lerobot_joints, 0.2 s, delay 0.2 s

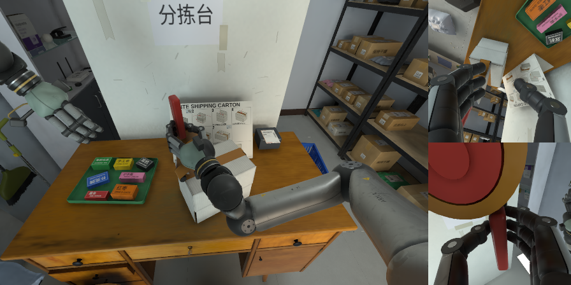R joints 64 33 -101 127 73 -48 -73, 587 -1 398, 93 35 12, -35 94 -5, 16, tips 0 -19 144, 23 15 146, 0 15 146, -23 15 146. L joints 125 39 -121 71 -73 54 -32, 619 244 407, -1 -50 -86, 93 31 -19, 44, tips 0 32 145, 23 -29 147, 0 -30 146, -23 -30 146. Torso joints 768. Base. Head -11 40. Camera 139 -14 718, 75 -15 -65, -19 -98 0
{"right_j1.pos": 63.9, "right_j2.pos": 32.9, "right_j3.pos": -101.0, "right_j4.pos": 127.4, "right_j5.pos": 72.6, "right_j6.pos": -47.6, "right_j7.pos": -72.9, "right_grip.pos": 12, "right_thumb_x.pos": 0.0, "right_thumb_y.pos": -18.5, "right_thumb_z.pos": 144.2, "right_index_x.pos": 23.0, "right_index_y.pos": 15.0, "right_index_z.pos": 145.7, "right_middle_x.pos": 0.0, "right_middle_y.pos": 14.9, "right_middle_z.pos": 146.2, "right_ring_x.pos": -23.0, "right_ring_y.pos": 15.0, "right_ring_z.pos": 146.2, "left_j1.pos": 125.2, "left_j2.pos": 39.0, "left_j3.pos": -120.9, "left_j4.pos": 71.0, "left_j5.pos": -73.3, "left_j6.pos": 53.8, "left_j7.pos": -31.6, "left_grip.pos": 35, "left_thumb_x.pos": 0.0, "left_thumb_y.pos": 31.8, "left_thumb_z.pos": 144.8, "left_index_x.pos": 23.0, "left_index_y.pos": -29.4, "left_index_z.pos": 146.6, "left_middle_x.pos": 0.0, "left_middle_y.pos": -29.5, "left_middle_z.pos": 146.1, "left_ring_x.pos": -23.0, "left_ring_y.pos": -29.9, "left_ring_z.pos": 146.3, "t1.pos": 767.5, "forward.pos": 0.0, "left.pos": 0.0, "turn_left.pos": 0.0, "pan.pos": -11.0, "tilt.pos": 40.2}

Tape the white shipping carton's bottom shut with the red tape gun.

{"right_j1.pos": 53.7, "right_j2.pos": 21.8, "right_j3.pos": -92.0, "right_j4.pos": 124.7, "right_j5.pos": 72.3, "right_j6.pos": -46.9, "right_j7.pos": -103.4, "right_grip.pos": 1, "right_thumb_x.pos": 0.0, "right_thumb_y.pos": 9.8, "right_thumb_z.pos": 129.9, "right_index_x.pos": 23.0, "right_index_y.pos": 1.8, "right_index_z.pos": 140.7, "right_middle_x.pos": 0.0, "right_middle_y.pos": -1.9, "right_middle_z.pos": 139.6, "right_ring_x.pos": -23.0, "right_ring_y.pos": -1.7, "right_ring_z.pos": 139.4, "left_j1.pos": 127.4, "left_j2.pos": 38.3, "left_j3.pos": -125.5, "left_j4.pos": 70.4, "left_j5.pos": -70.8, "left_j6.pos": 57.1, "left_j7.pos": -31.7, "left_grip.pos": 35, "left_thumb_x.pos": 0.0, "left_thumb_y.pos": 32.0, "left_thumb_z.pos": 144.4, "left_index_x.pos": 23.0, "left_index_y.pos": -29.2, "left_index_z.pos": 146.7, "left_middle_x.pos": 0.0, "left_middle_y.pos": -29.7, "left_middle_z.pos": 146.1, "left_ring_x.pos": -23.0, "left_ring_y.pos": -29.7, "left_ring_z.pos": 146.2, "t1.pos": 768.4, "forward.pos": -0.1, "left.pos": 0.2, "turn_left.pos": 0.0, "pan.pos": -11.0, "tilt.pos": 40.2}
